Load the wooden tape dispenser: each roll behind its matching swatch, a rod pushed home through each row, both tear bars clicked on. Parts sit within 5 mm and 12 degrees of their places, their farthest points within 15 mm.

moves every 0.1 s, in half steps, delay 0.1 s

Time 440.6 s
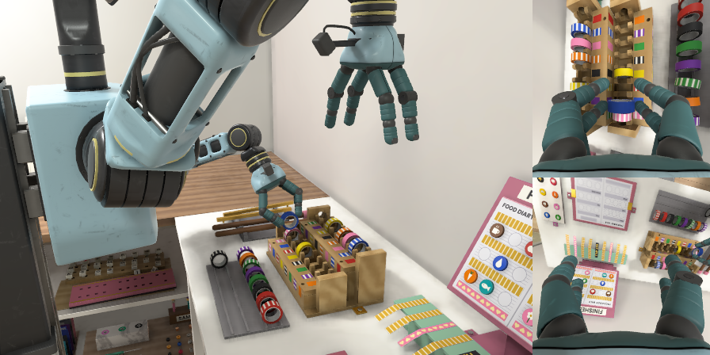C518 R534530396500600500453500588112t519434631i519566631m481566631r481434631e495487331 L510601481547580462412538473031t519524630i519477630m481473631r481527631e413579521

hold
L500500500
hold
hold
hold
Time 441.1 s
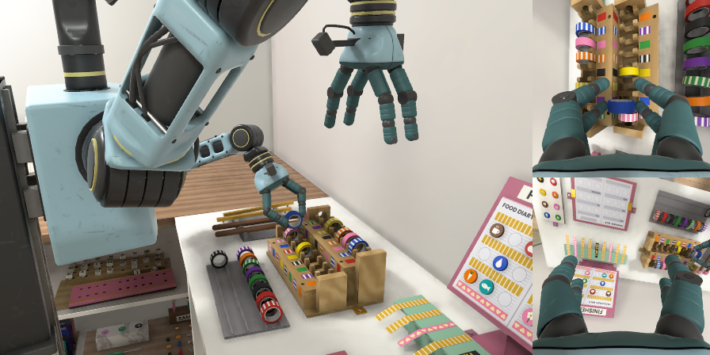C518 R534530396500600500453500588112t519434631i519566631m481566631r481434631e495487331 L511601481548579462412541474031t519524630i519477630m481473631r481527631e414580520

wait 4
L498514500
L498532498
L498548498
L498554500
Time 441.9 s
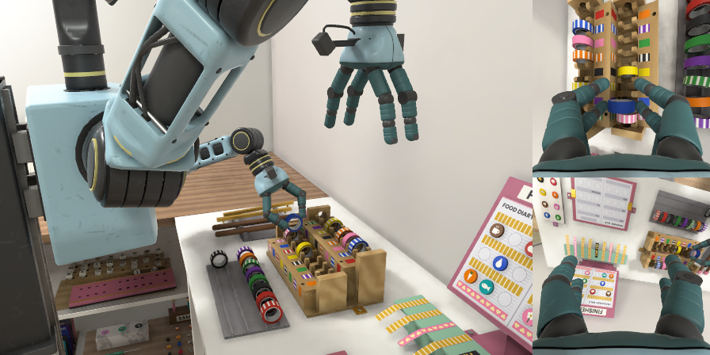C518 R534530396500600500453500588112t519434631i519566631m481566631r481434631e495487331 L511603481548579462412540474031t519524630i519477630m481473631r481527631e414580520

L496550500
L496540500
L496528500t500501500i500498500m500502499r500497499
Lt500504501i500495501m500499500r500501500
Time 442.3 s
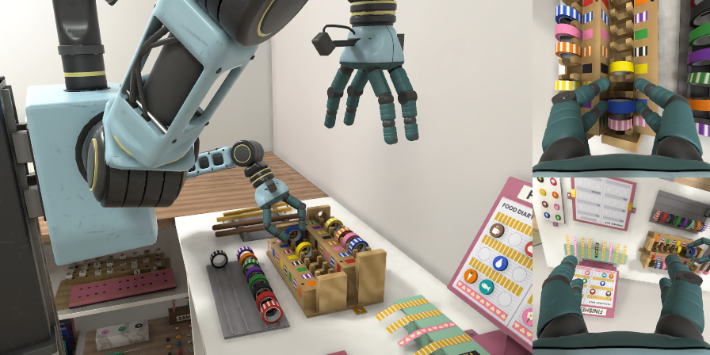C518 R534530396500600500453500588112t519434631i519566631m481566631r481434631e495487331 L511611481548579462412541474031t519524630i519477630m481473631r481527631e412582519

L498506500t500506501i500493501m500497500r500503500
hold
Lm500497500
Lm500499500
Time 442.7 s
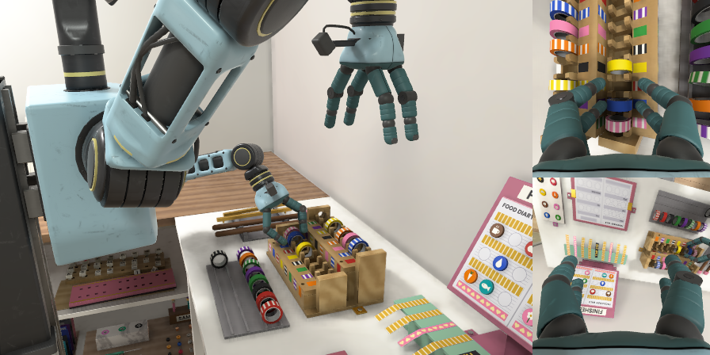C518 R534530396500600500453500588112t519434631i519566631m481566631r481434631e495487331 L511612481548579462412541474043t519530631i519471631m481471631r481529631e411582518

hold
hold
L496480498
L490458497
L468436495498500504500
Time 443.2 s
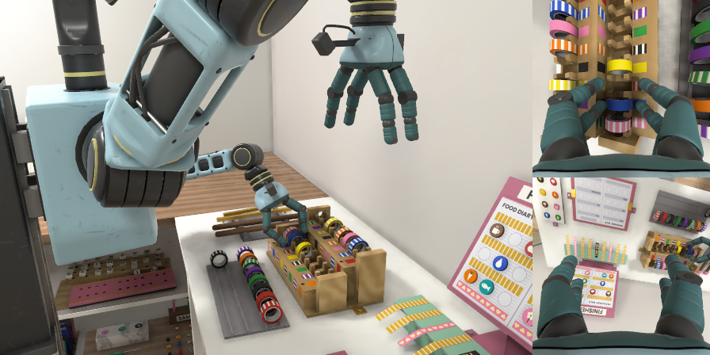C518 R534530396500600500453500588112t519434631i519566631m481566631r481434631e495487331 L511612481548579462412541474044t519530631i519470631m481470631r481530631e411582518

L440426493497502510500t500502500i500498500m500498500r500502500
L405448490494502518500
L377478487492502523500
L361510486491500529500
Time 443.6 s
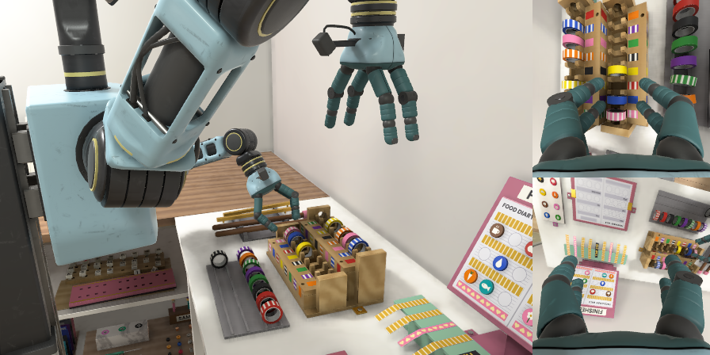C518 R534530396500600500453500588112t519434631i519566631m481566631r481434631e495487331 L504602480545580461411537473046t519531631i519469631m481469631r481531631e408579522

L355532485491502531500
L357544485491502533500
L367550486491502531500
L391544488492502525500
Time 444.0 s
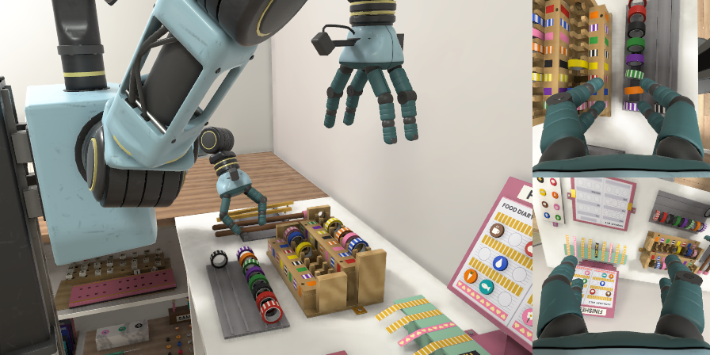C518 R534530396500600500453500588112t519434631i519566631m481566631r481434631e495487331 L483605478533584458407522472047t519532631i519469631m481468631r481532631e393573525

L416534491494502520500
L446520493
L472510498497500508500
hold
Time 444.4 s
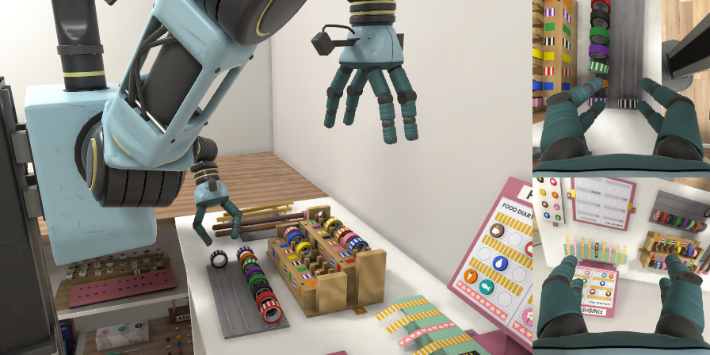C518 R534530396500600500453500588112t519434631i519566631m481566631r481434631e495487331 L468611477523586454405510472047t519532631i519469631m481468631r481532631e383566527

hold
hold
hold
L498514498
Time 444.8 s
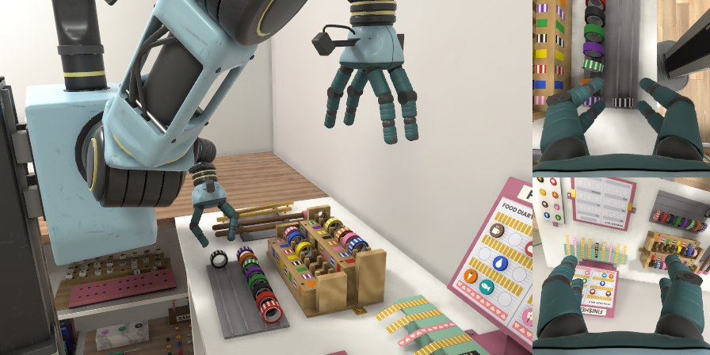C518 R534530396500600500453500588112t519434631i519566631m481566631r481434631e495487331 L466612477521586454404508472047t519532631i519469631m481468631r481532631e382565527

L498528498
L498544498
L498552500502500500500
L498550498
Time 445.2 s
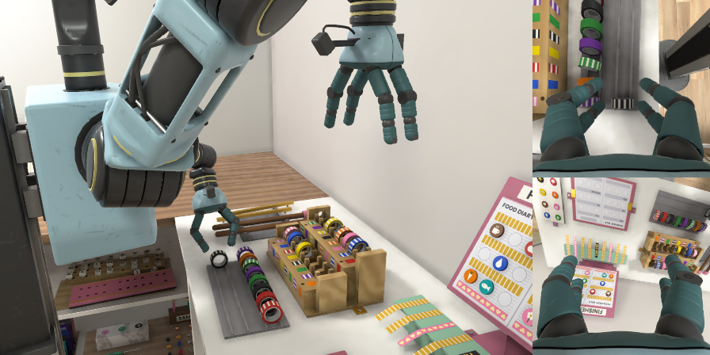C518 R534530396500600500453500588112t519434631i519566631m481566631r481434631e495487331 L467616476521586454404508472047t519532631i519469631m481468631r481532631e382566526

L498542500t500495500i500505500m500505500r500495500
L498528498
Lt500495500i500505500
L498506500t500495500i500505500m500504500r500495500
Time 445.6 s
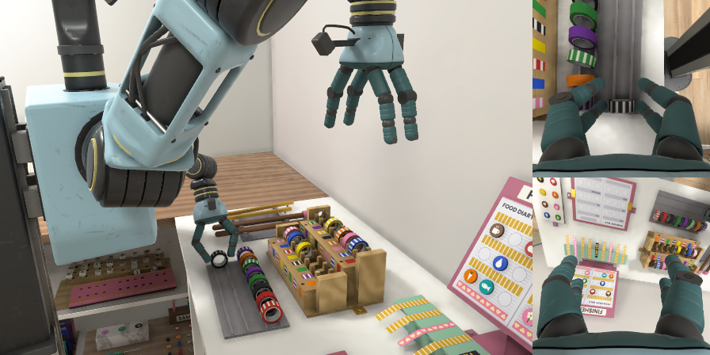C518 R534530396500600500453500588112t519434631i519566631m481566631r481434631e495487331 L466623476521586454404508472040t519528631i519472631m481472631r481528631e382569525

L498502500t500499500i500501500m500501500r500499500
Lt500497499i500505499m500505499r500495499
hold
Li500503499
hold
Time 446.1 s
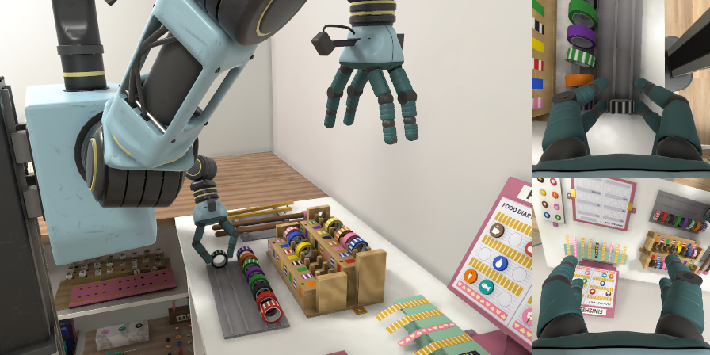C518 R534530396500600500453500588112t519434631i519566631m481566631r481434631e495487331 L466623476521587454404508472032t519524630i519477631m481473631r481527631e382569525

L498498500
L498482500
L500460498
L515428493500500496500
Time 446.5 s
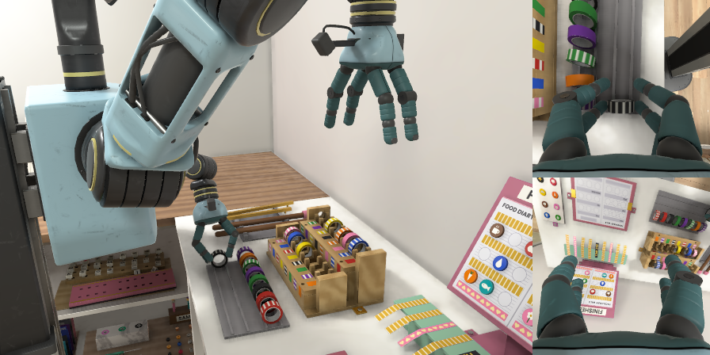C518 R534530396500600500453500588112t519434631i519566631m481566631r481434631e495487331 L466622477521587454404508472030t519524630i519478630m481473631r481527631e382569525

L533408487501500492500
L567410474503500486500
L597426464506500480500
L622444457506500476500
